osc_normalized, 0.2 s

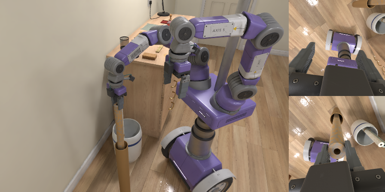R 582 -69 957, 1 0 -100, 36 -93 0, 36. L 420 170 1170, 0 0 -100, 0 -100 0, 94. Camera 799 687 1604, -35 -72 -60, -90 43 1

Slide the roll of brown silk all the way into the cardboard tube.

[-0.004, 0.000, -0.293, 0.000, 0.000, 0.000, 0.45, 0.000, 0.000, 0.000, 0.000, 0.000, 0.000, -1.00]
